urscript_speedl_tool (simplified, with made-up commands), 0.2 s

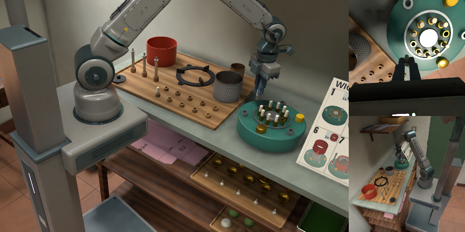R 327 629 1040, 0 100 0, 40 0 -92, 9. Base. Camera 786, 3 59 81, 100 -4 0

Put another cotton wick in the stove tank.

speedl(in_tool([0.100, 0.258, -0.039, 0.00, 0.00, 0.00]), a=5)
rq_move(240)
set_base([0.000, 0.000, 0.00])
